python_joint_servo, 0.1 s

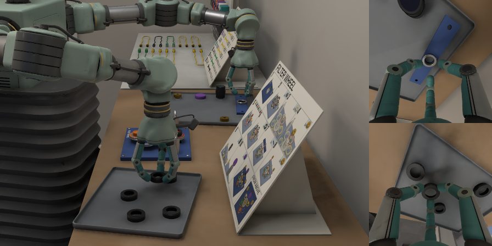R joints 104 48 -116 107 -111 85 -59, 481 -266 40, 0 0 -100, 1 -100 0, 32, tips 0 -24 146, 21 12 146, -21 12 146. L joints 94 40 -103 49 -112 100 44, 622 422 58, 0 0 -100, 40 92 0, 37, tips 0 27 147, 23 -13 146, -22 -13 146. Torso joints 338. Base. Camera 753 -1381 573, -17 93 -33, 98 19 1
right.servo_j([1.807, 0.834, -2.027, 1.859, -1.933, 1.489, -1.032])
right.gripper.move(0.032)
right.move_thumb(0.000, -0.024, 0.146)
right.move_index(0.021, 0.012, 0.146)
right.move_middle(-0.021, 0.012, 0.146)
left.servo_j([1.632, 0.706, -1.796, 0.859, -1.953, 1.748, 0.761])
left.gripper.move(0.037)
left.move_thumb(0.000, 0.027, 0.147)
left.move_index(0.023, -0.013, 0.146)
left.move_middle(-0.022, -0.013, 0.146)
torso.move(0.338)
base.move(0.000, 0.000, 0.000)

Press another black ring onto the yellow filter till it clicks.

right.servo_j([1.778, 0.793, -1.972, 2.027, -2.003, 1.521, -0.580])
right.gripper.move(0.017)
right.move_thumb(0.000, -0.012, 0.141)
right.move_index(0.006, 0.003, 0.139)
right.move_middle(-0.006, 0.003, 0.139)
left.servo_j([1.631, 0.705, -1.796, 0.858, -1.953, 1.748, 0.761])
left.move_index(0.022, -0.014, 0.146)
